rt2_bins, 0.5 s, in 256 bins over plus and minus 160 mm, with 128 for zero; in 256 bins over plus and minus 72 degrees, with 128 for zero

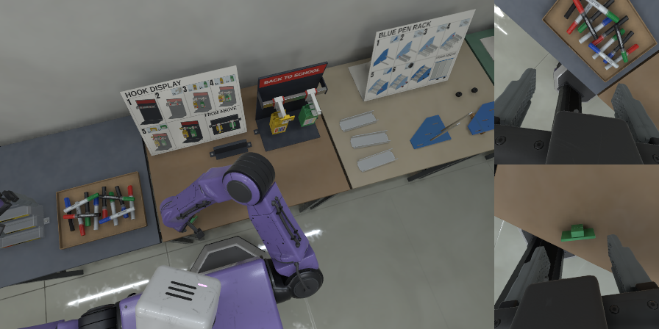R 318 41 895, 0 -1 -100, 67 -75 0, 72. L 403 439 1181, 0 0 -100, 57 -82 0, 94. Base. Camera 154 -134 1919, 29 -8 -95, -27 -96 0

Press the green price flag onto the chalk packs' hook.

0 126 126 108 128 128 121 60 128 128 128 128 128 128 0 128 128 128
